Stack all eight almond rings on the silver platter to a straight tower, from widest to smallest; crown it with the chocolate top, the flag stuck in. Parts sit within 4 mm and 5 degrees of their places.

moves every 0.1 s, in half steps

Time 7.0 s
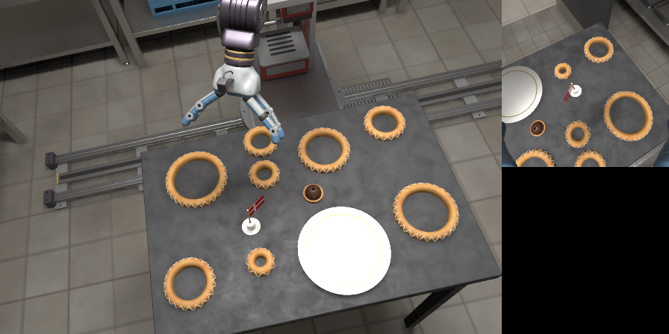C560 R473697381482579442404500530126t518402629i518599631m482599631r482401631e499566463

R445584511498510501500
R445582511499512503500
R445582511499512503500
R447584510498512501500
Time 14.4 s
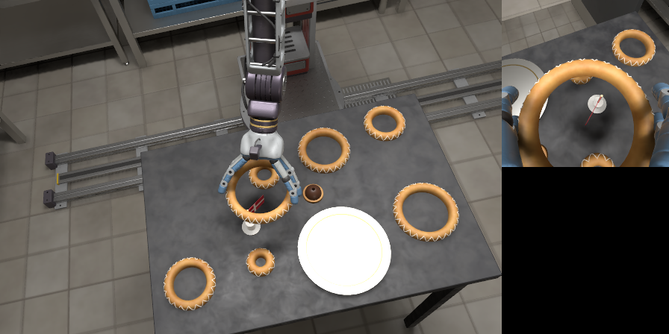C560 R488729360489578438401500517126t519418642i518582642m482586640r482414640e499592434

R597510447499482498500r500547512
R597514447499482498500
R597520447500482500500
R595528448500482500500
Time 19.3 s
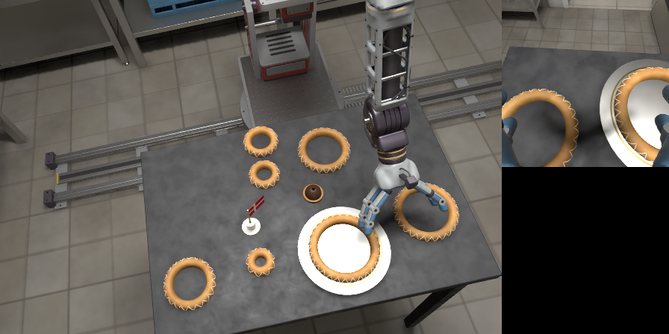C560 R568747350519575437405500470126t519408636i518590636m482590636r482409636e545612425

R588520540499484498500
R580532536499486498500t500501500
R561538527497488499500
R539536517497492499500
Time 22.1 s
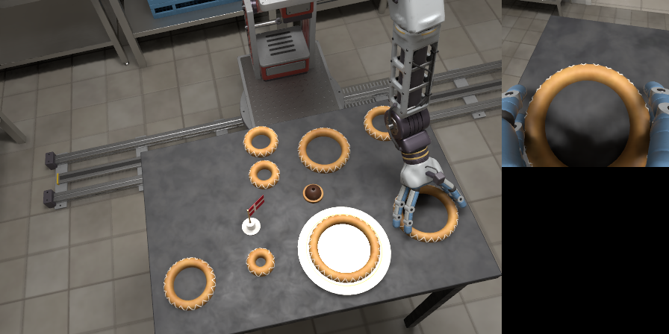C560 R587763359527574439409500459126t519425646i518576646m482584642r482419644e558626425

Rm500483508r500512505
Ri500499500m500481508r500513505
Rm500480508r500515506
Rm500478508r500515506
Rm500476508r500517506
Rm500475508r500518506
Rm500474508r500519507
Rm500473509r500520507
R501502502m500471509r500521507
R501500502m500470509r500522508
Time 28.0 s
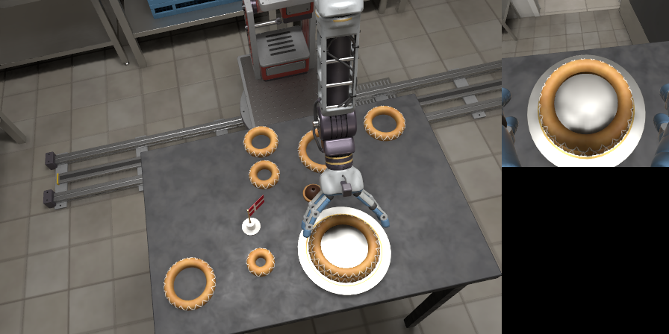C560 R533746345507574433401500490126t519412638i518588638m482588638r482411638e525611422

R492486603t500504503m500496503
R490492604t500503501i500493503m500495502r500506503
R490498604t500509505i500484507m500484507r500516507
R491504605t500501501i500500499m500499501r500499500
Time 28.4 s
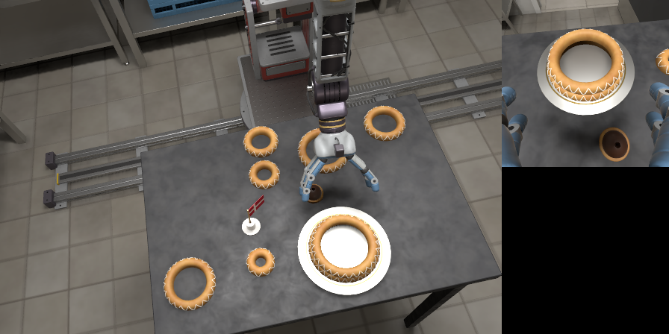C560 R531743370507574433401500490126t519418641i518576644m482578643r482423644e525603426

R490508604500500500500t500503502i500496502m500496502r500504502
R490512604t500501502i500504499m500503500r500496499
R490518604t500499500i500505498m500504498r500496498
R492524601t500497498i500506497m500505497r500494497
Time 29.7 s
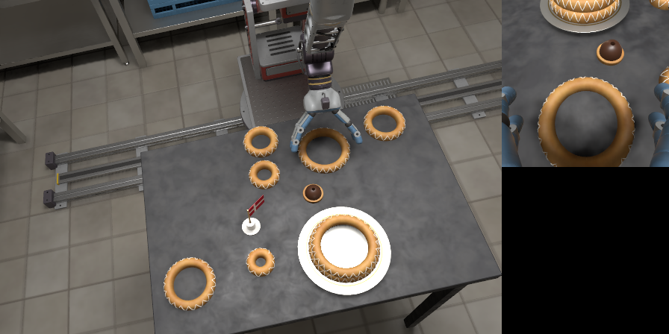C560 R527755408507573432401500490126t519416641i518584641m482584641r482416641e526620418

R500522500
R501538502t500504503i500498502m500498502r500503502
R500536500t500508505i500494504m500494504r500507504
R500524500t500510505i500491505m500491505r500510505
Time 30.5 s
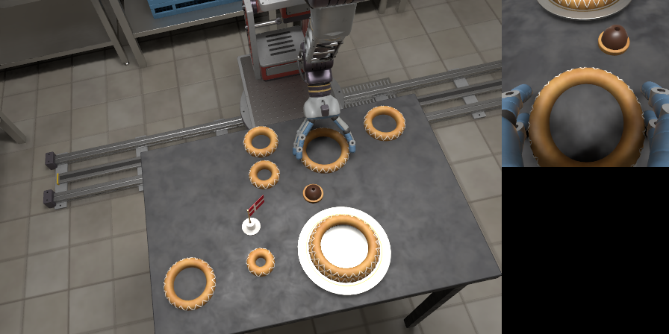C560 R527763408507573432401500490124t519431647i518572646m482578644r482425645e527629416

Rt500496499i500494502m500496502r500510504
Rt500502501i500480505m500482506r500526507
Rt500517504i500462503m500462508r500544505
Rt500526505i500454499m500450507r500554502
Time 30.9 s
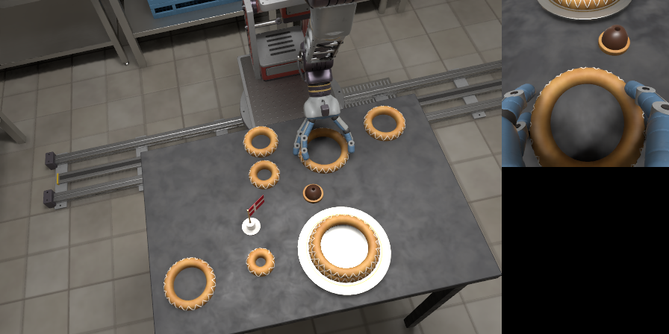C560 R527762408507573432401500490090t519440649i518546651m482576645r482428646e526628416

Rt500522504i500464497
Rt500510501i500485498m500455507r500547502
Rt500480495i500541498m500490501r500503500
Ri500546498m500489501
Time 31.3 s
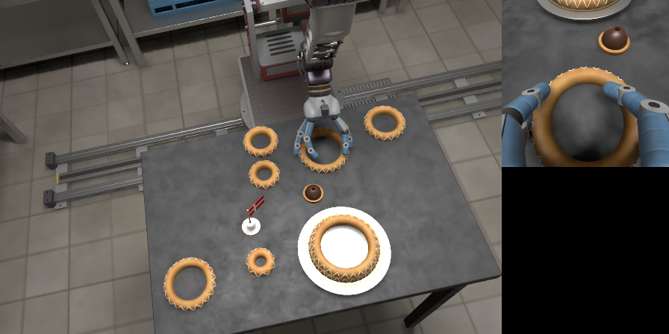C560 R527762408507573432401500490061t519451651i518529650m482575645r482430646e526628416

Ri500539497m500487501
Rm500487502r500508502
Rt500497500m500487503r500511504
Rt500499500m500486504r500513505
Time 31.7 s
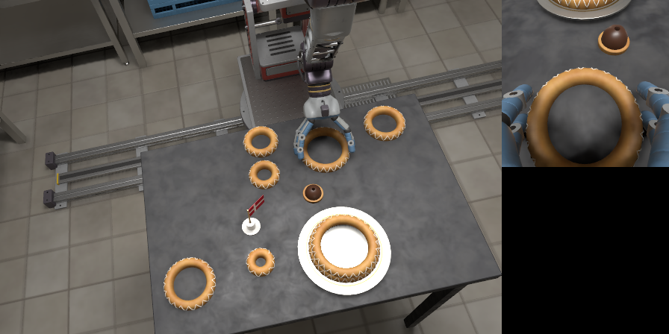C560 R527763408507573432401500490118t519432647i518567647m482573644r482424643e526629416

Rr500515505
Ri500501500m500485504r500517505
R500498500m500484505r500519505
R500496500m500483505r500520506
R500494500m500481506r500522506
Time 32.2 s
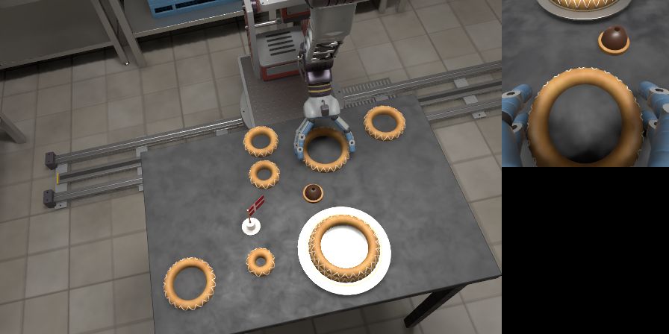C560 R527762408507573432401500490120t519432647i518568647m482573644r482425644e526628416

R500492500m500480506r500523506
R500488500m500479506r500523506
R499480498m500477506r500524506
R500472492m500476506r500525506
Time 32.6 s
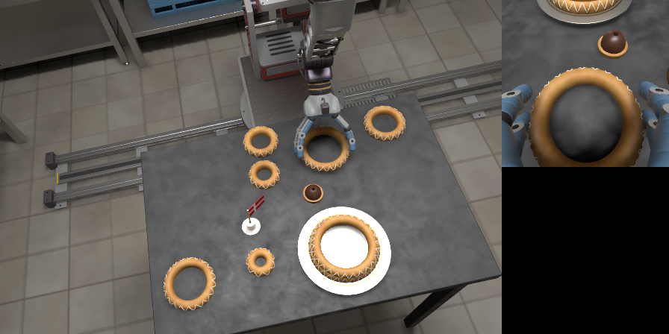C560 R527760408507573432401500490120t519432647i518568647m482574645r482426645e526625417

R501464477m500475506r500526505
R503462463m500473506r500527505
R504470459m500472505r500528505
R504480465m500471505r500529505
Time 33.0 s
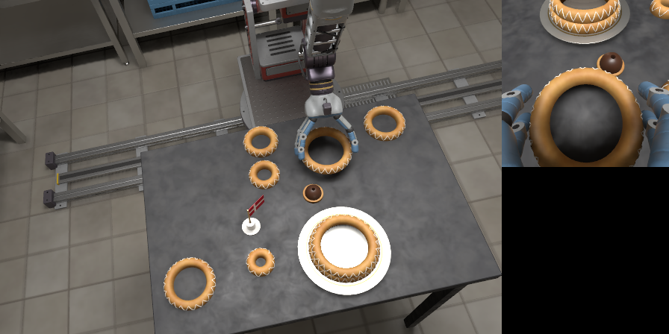C560 R528753401507573432401500490120t519432647i518568647m482574645r482427645e526615420

R502490480m500470505r500530505
Rm500469505r500531505
Rm500468505r500532505
Rm500467505r500533505
R499498496
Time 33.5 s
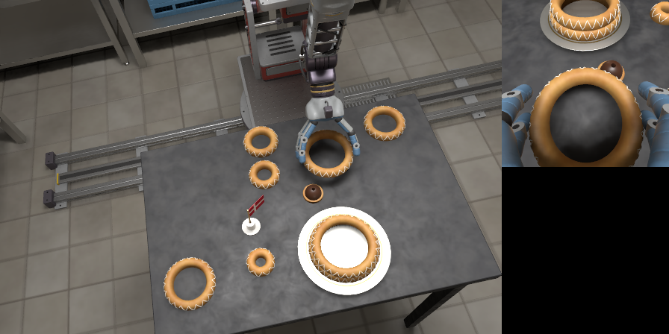C560 R528752399507573432401500490120t519432647i518568647m482573645r482427645e526613421

R501494483m500466505r500535505
R503490463m500465505
R507484435m500464505r500536505
R509480414m500463505r500537505
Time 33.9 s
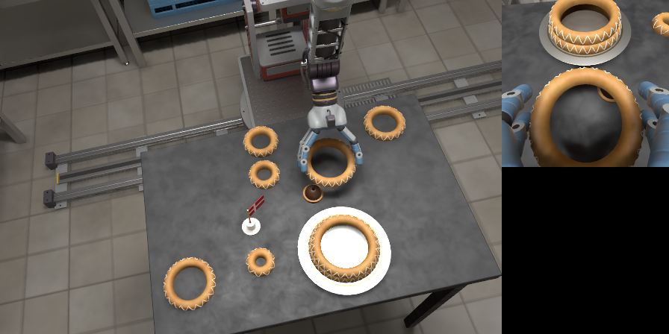C560 R529749389507573432401500490120t519432647i518568647m482573645r482427645e525610422

R509476401m500462505r500538504
R508476397m500461505r500539504
R509476393m500460505r500540504
R509478393m500459505r500540504
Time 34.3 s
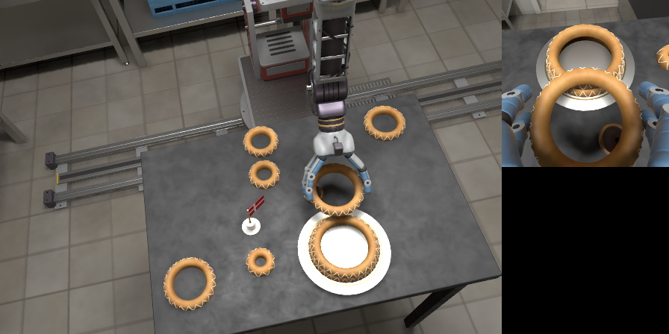C560 R530745369507573432401500490120t519432647i518568647m482573645r482428645e525605425

R509482395m500458505r500541504
R510486396m500457505
R510494398m500456504r500542504
R509502407r500543504
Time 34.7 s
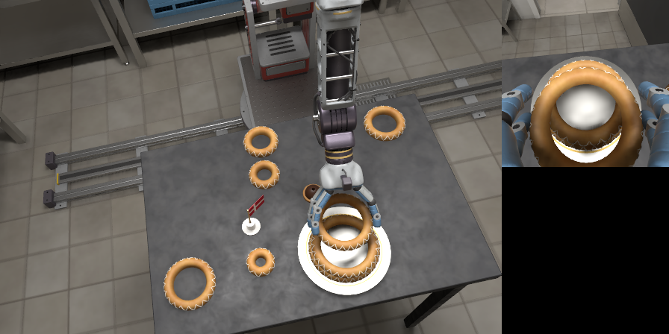C560 R533743347507573432401500490120t519432647i518568647m482573645r482428645e525608423

R506516433m500455504
R502528460m500454504r500544504
R501530483
R501524496m500453504r500545504
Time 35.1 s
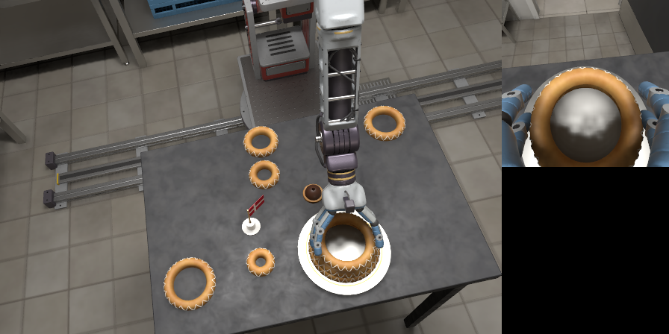C560 R533748336507573432401500490120t519432647i518568647m482572645r482428645e525616420

R501518502
R500512500m500452504r500546504
R500506500r500547504
hold
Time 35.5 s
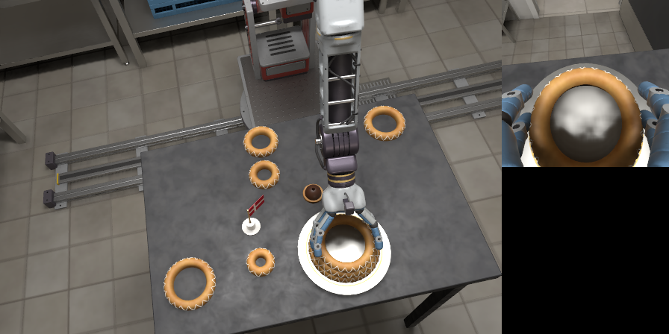C560 R533750336507573432401500490120t519432647i518568647m482572645r482428645e525618419

hold
Rm500496501r500504501
Rt500496500i500504500m500499502r500501502
Rt500493499i500507499m500503501r500497501
Rt500490497i500510497m500505499r500495499
Rt500489495i500510495m500509496r500491496
Rt500488493i500511493m500512493r500489493
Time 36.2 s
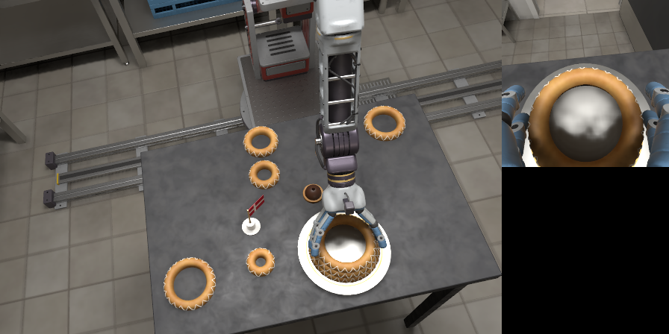C560 R533750336507573432401500490126t519422644i518578644m482579644r482421644e525618419

Rt500489492i500512492m500511492r500489492
Rt500489492i500512492m500511492r500489492
Rt500489491i500513492m500511492r500489492
Rt500489491i500513492m500512492r500487492
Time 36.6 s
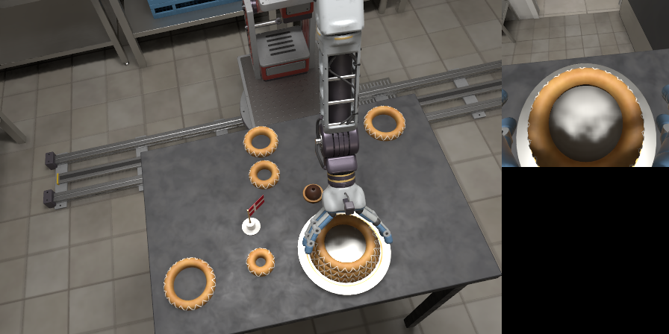C560 R533750336507573432401500490126t519408634i518591635m482592635r482408635e525618419

Rt500491492i500511493m500510493r500489493
hold
Rt500501501i500499501m500499501r500501501
R500488500t500505505i500493504m500494503r500507504
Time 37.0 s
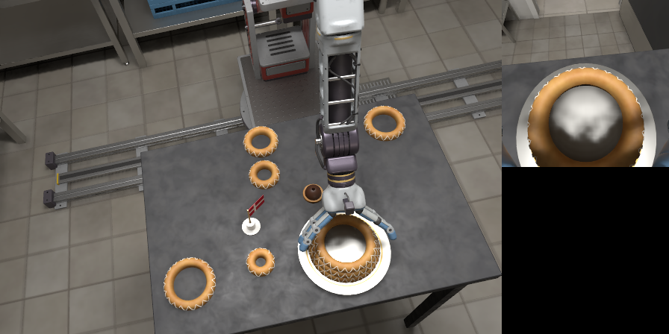C560 R533750336507573432401500490126t519400628i518601629m482600630r482398629e525618419

R498474501t500509508i500489507m500490506r500511507
R482464497500504500500t500511509i500488508m500488508r500512508
R462464493499506498500t500511509i500489508m500489508r500511508
R436468489499510498500t500511508i500490507m500489508r500510507
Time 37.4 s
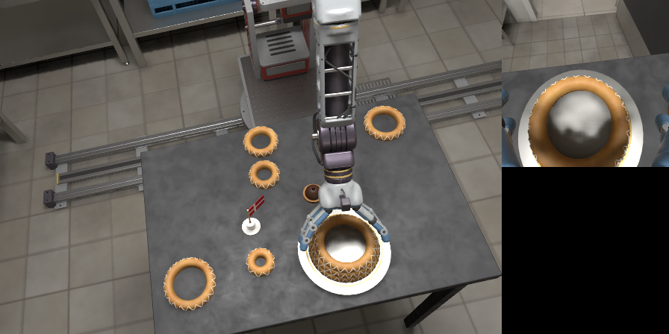C560 R530744336505573432400500492126t519412638i518589638m482588638r482411637e523613421

R413476483498514501500t500511507m500489507r500508505
R402486480498516501500t500505503i500493505m500493504r500508505
R398494481498516501500t500503502i500494504m500495503r500507504
R395498480498516501500t500501501i500495503
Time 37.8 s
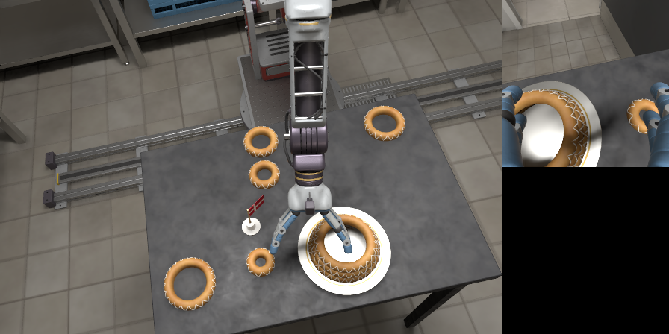C560 R510740332498572431400500503126t519421644i518580644m482578644r482420644e512612421

R395500480498516501500t500502501
R395504480498516501500t500502500i500493502m500494502r500507502
R397506479496516501500t500501500i500499500m500499500r500501500
R397508479498516501500
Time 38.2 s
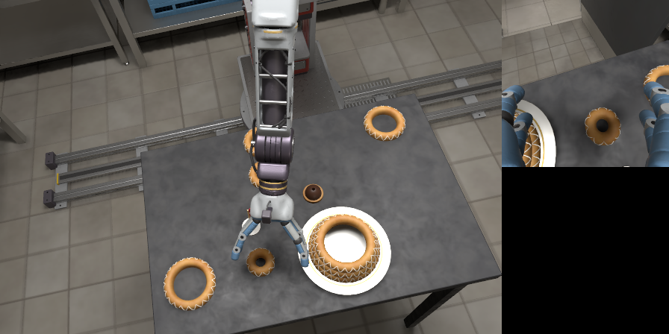C560 R487741327490571430401500515126t519423645i518574646m482574646r482426646e501616421

R398510481498514501500m500503499
R395512480498514501500
R398518481498514501500
R398520481496514501500
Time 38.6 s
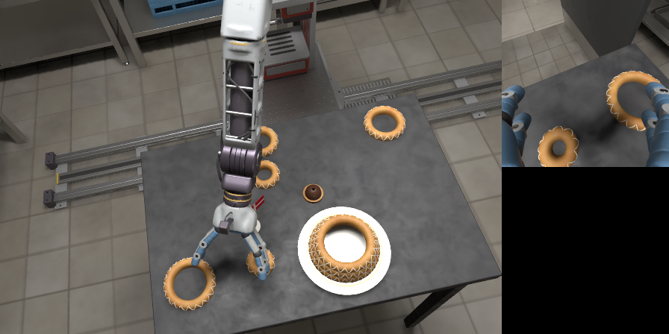C560 R465744323483570431403500525126t519423645i518576645m482577645r482424645e490623420

R400524481496514501500
R404532482498512501500
R413538483498510501500
R433538487499508503500
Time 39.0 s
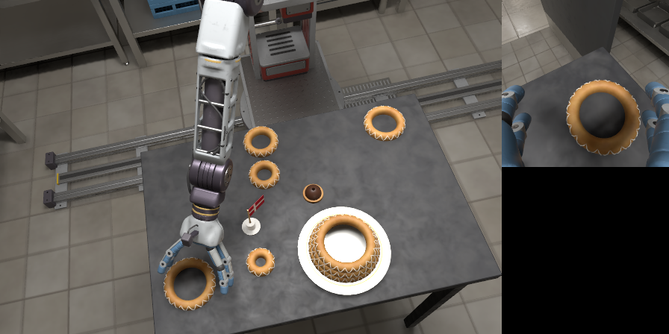C560 R445750319477569432406501533126t519423645i518576645m482577645r482424645e480635420

R458532492499506503500
R480520496
hold
R498502501
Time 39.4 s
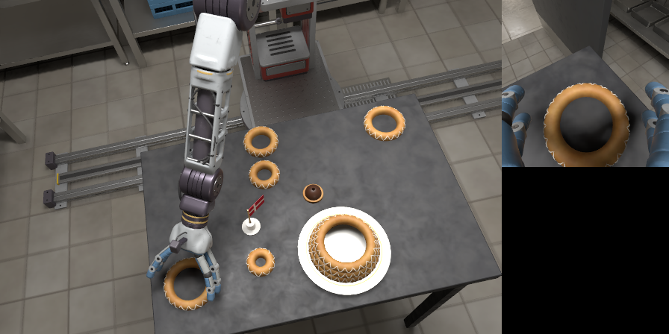C560 R439755318474568432406500535126t519423645i518576645m482577645r482424645e478641420

hold
hold
R500514500
R500534500t500504502i500499501m500498501r500498500
